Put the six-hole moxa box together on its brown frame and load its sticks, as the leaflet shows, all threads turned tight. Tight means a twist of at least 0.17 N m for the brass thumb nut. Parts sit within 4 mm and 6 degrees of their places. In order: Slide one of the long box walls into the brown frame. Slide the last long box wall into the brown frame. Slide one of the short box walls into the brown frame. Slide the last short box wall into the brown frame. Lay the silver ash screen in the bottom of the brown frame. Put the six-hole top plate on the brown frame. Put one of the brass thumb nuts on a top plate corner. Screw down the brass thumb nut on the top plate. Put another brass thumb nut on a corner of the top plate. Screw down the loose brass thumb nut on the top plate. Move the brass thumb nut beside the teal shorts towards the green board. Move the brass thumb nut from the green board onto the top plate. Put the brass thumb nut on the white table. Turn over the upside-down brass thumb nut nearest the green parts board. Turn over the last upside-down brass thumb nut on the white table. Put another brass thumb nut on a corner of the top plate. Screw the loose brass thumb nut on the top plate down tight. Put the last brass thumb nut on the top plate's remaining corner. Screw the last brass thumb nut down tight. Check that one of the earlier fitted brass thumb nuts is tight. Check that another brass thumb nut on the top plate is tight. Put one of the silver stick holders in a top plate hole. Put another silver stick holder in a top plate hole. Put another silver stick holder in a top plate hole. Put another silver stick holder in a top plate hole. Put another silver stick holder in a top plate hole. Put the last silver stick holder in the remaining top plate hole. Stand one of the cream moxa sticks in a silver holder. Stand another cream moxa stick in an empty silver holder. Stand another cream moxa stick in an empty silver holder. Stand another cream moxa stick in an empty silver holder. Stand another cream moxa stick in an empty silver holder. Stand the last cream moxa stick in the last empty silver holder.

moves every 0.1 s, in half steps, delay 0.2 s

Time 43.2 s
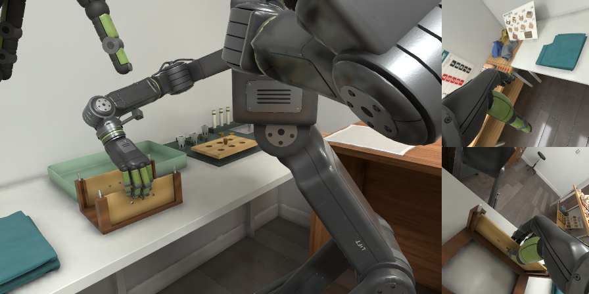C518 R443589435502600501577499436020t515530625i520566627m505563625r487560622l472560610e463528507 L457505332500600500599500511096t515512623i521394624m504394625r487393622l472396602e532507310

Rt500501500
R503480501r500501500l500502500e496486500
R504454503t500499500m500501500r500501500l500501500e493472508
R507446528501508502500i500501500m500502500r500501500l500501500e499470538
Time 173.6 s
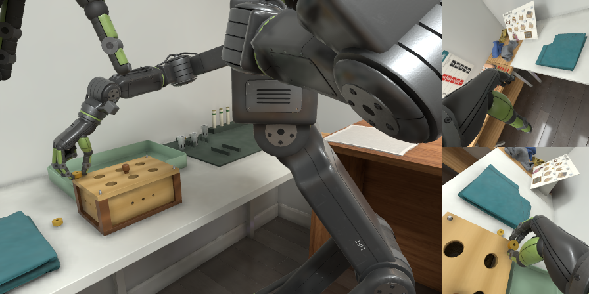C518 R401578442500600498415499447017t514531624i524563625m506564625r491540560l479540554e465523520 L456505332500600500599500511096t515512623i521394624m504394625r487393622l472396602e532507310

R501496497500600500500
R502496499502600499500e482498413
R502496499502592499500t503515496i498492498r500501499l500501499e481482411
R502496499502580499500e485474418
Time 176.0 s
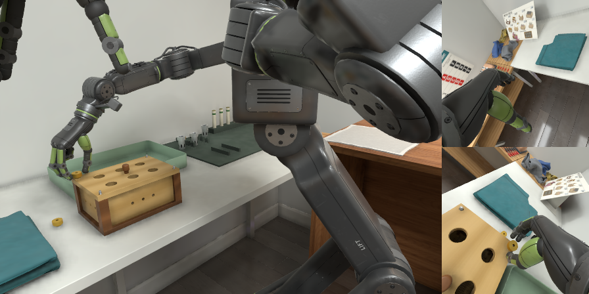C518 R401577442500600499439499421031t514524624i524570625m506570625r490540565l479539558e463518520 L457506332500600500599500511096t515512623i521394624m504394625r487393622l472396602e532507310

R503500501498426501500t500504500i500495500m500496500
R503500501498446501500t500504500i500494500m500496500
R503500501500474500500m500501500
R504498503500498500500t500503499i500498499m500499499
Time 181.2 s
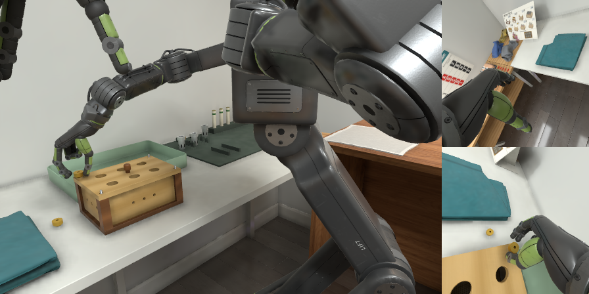C518 R401578442500600498400499493031t515524624i523570626m507570625r490540566l478539559e461520513 L457506332500600500599500511096t515512623i521394624m504394625r487393622l472396602e532507310

R502468504
R505482506
R507504510
R504516507
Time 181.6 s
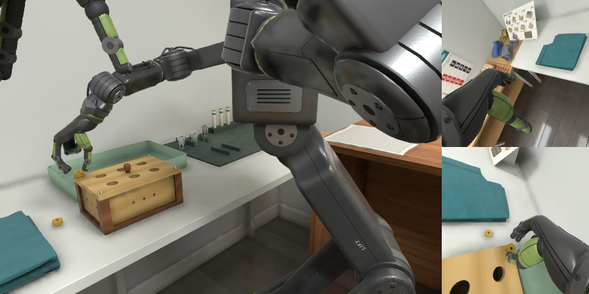C518 R401574442499600498400499493031t515524624i523570626m507570625r490540566l478539559e461518514 L457505332500600500599500511096t515512623i521394624m504394625r487393622l472396602e532507310

R502518504
R503512501
hold
hold
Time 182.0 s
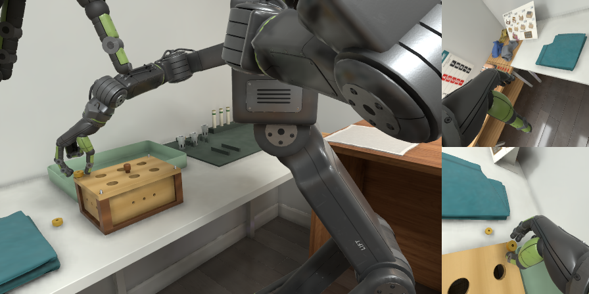C518 R401577443500600498400500493031t515524624i523570626m507570625r490540566l478539559e462520515 L457505332500600500599500511096t515512623i521394624m504394625r487393622l472396602e532507310

hold
hold
hold
R502498499
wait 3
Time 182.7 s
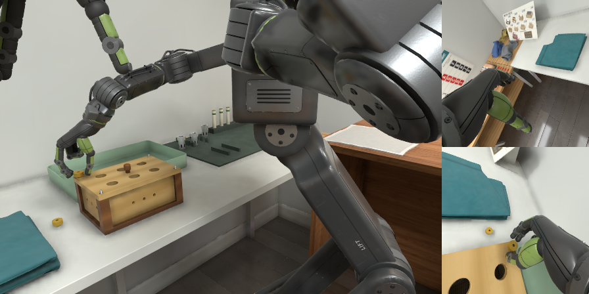C518 R402578443500600498400499493031t515524624i523570626m507570625r490540566l478539559e462521515 L457505332500600500599500511096t515512623i521394624m504394625r487393622l472396602e532507310

hold
R502500504t500504500i500494500m500495500
hold
R501500502t500504500i500494500m500495500
Rt499504500i500495500m500494500
hold
Rt500505499i500496499m500498499
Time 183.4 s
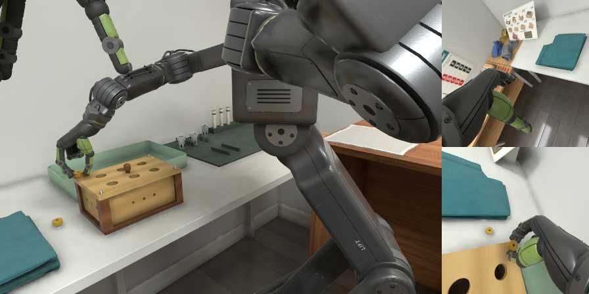C518 R401578443500600498400499493022t516528624i523564626m506565625r490540566l478539559e462521515 L457505332500600500599500511096t515512623i521394624m504394625r487393622l472396602e532507310

R503498501502500499500t502517494i499491496m499493496r500500498l501500498
Rt503528489i498486494m499488493r500500497
R501498502501502502500t503526490m499488494l501500497
R501496502499510503500t503527489i497485495m500487494r500500497
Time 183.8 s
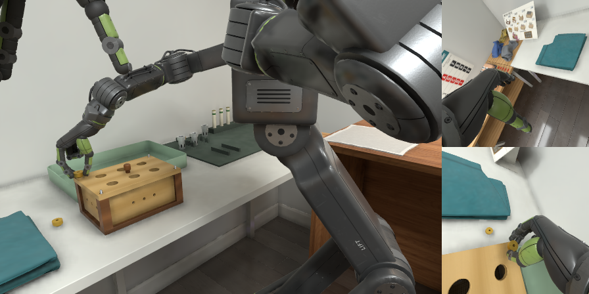C518 R401578443500600498400500493018t515530624i524562626m506563625r490540565l479539559e462521514 L457506332500600500599500511096t515512623i521394624m504394625r487393622l472396602e532507310

R501496502500522500500t504528488r500500497l501500498
R501496502500534500500i497485494l500500498
R501496502500540500500t505527489i498486494r500500497l500500498e492500466
R501496502500542500500t506525490i498487495m498488494l500500498
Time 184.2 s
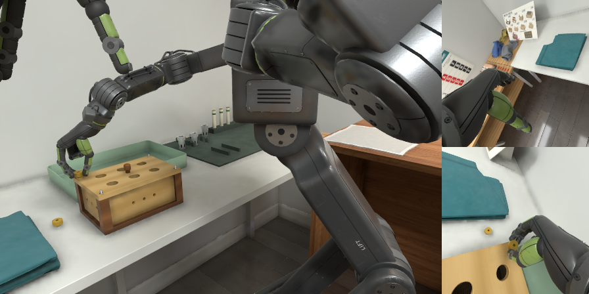C518 R402578443500600498400500501016t514531624i524561625m507562625r490540561l479539556e462521513 L457505332500600500599500511096t515512623i521394624m504394625r487393622l472396602e532507310

R503496501501544502500t508523491i498489496m498488495r500501497l500501498
R503496501501544502500t510522492i498490497l500501498
R503496501500544500500t512521493m500488495
R503496501500544500500r499501499l500501499
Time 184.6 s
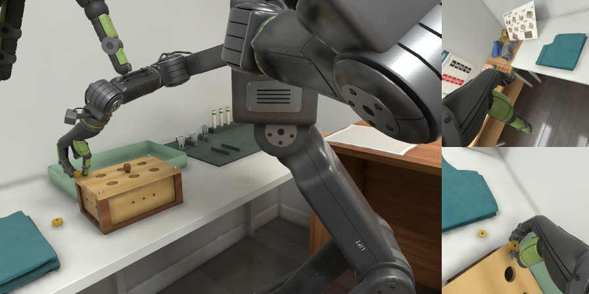C518 R401578443499600498407500536015t509532623i524560625m505563625r490541558l479540553e460523503 L457506332500600500599500511096t515512623i521394624m504394625r487393622l472396602e532507310

R503498501500538500500t508519493i497491496l500501499e496498455
R503498501500524500500t505518494i497492497r500501499
Rt500516494m500485493r500501499
Rt496516494i499493498m499484493
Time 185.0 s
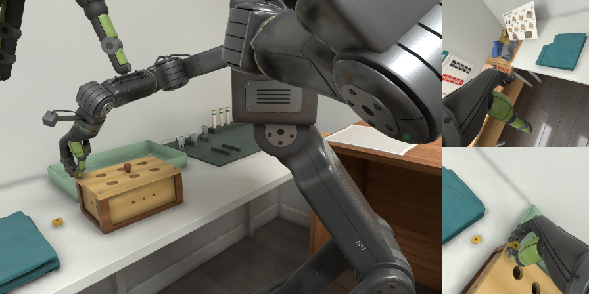C518 R401579443499600498420500560013t519534623i524558624m506565625r490542557l478541552e460523496 L456506332500600500599500511096t515512623i521394624m504394625r487393622l472396602e532507310

Ri499493497
Rt495518493i499491497m499482492
Rt495517494i499493498
Rt494515494i499495498m501483493
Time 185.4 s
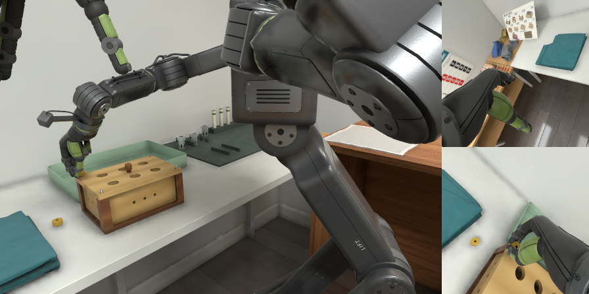C518 R401579443499600498422500563008t522537622i523555624m505564625r490542556l478541551e460523495 L456506332500600500599500511096t515512623i521394624m504394625r487393622l472396602e532507310

Rt497508497i499498499m501491497
Rt500500499i500501500m499500500
Rt500498500i500503500m499502500
Rt500496500i500504500m499504499
Rt498492501i501510500m501506499r500499502l500499501
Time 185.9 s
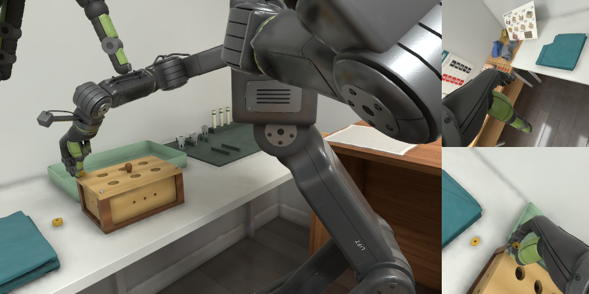C518 R401578443499600498422500563008t521536622i523555624m505564626r490542556l478541551e460523495 L457506332500600500599500511096t515512623i521394624m504394625r487393622l472396602e532507310

R504498503t496490501i500513501m501506499r500497503l500499504
Rt495492501i500513501m502503500r500499506l500499503
Rt496496501i500505501m501499500r500499504l501499505
R501498502500482500500t497498501m501498501r500500503l501499504
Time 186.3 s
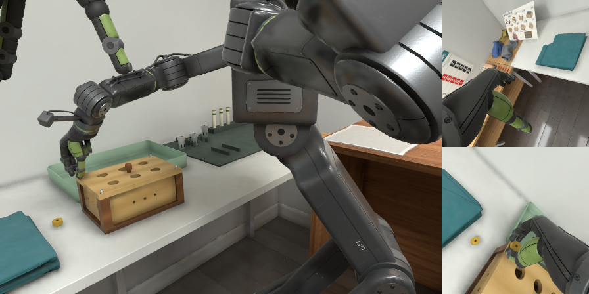C518 R401578443499600498422501563024t520529623i524565624m505571625r490541558l478541553e460523495 L457506332500600500599500511096t515512623i521394624m504394625r487393622l472396602e532507310

R501496502500448500500r500500502l501499504
R501496502500426500500r500500502l500500502
R504496503500418500500r500500502l500500502e507484572
R504496503500436500500r500500502l500500501
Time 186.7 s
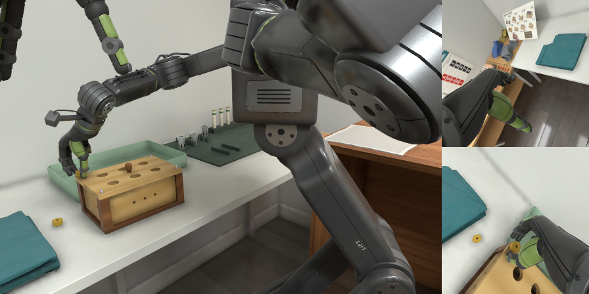C518 R401578443499600498412500548031t515524624i524570625m506570625r490540563l479539558e460523500 L457506332500600500599500511096t515512623i521394624m504394625r487393622l472396602e532507310

R503496501498470501500r500500502
hold
R502498499
R501498502500500500500
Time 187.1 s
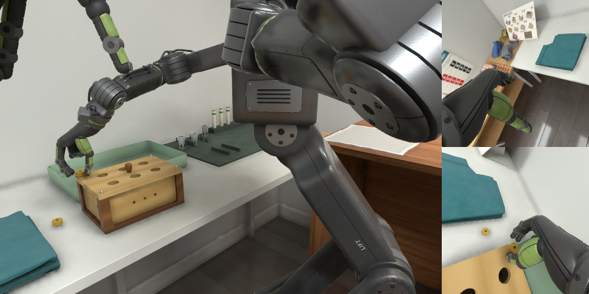C518 R401578443499600499400499506031t515524624i524570625m506570626r490540565l478539560e461521511 L457505333500600500599500511096t515512623i521394624m504394625r487393622l472396602e532507310

R502498504
hold
hold
R501482502
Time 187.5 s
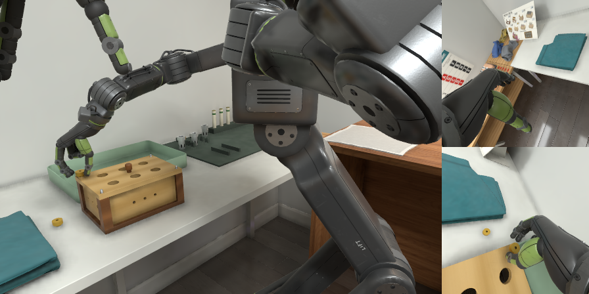C518 R401578443499600498400499506031t515524624i524570625m506570626r490540566l479539560e461521512 L457506332500600500599500511096t515512623i521394624m504394625r487393622l472396602e532507310

R504468503
R505480506
R505502511
R504516509
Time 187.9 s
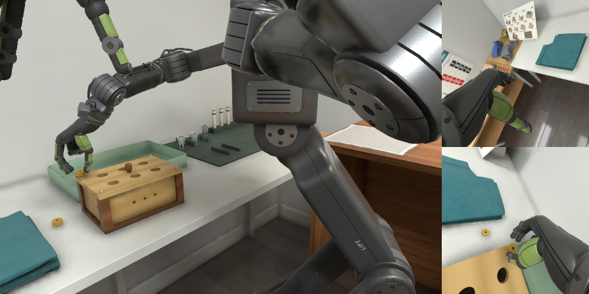C518 R402574443499600498400499506031t515524624i524570625m506570626r490540566l479539560e461519512 L457506332500600500599500511096t515512623i521394624m504394625r487393622l472396602e532507310

R502518504
R501512502
hold
hold
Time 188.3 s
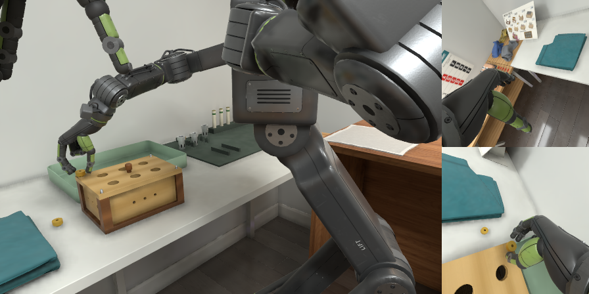C518 R402577444499600498400499506031t515524624i524570625m506570626r490540566l479539560e462521513 L457505332500600500599500511096t515512623i521394624m504394625r487393622l472396602e532507310

R503498501
hold
R503500501
R503502501t500505500i500496501m500494500
Ri500491501
Ri500495500m500494500
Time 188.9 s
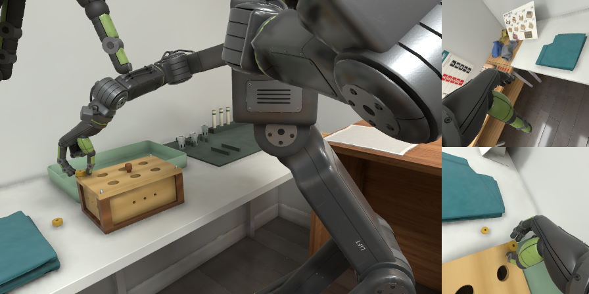C518 R402578444499600498400499506031t515524624i524570625m506570626r490540566l479539560e462521513 L457505332500600500599500511096t515512623i521394624m504394625r487393622l472396602e532507310

Rt500504500i500494500m500495500
Rt500504500i500498500
Rt500501499i500498499m500498499
Rt501512496i499493497m500494496r500500499l500500499
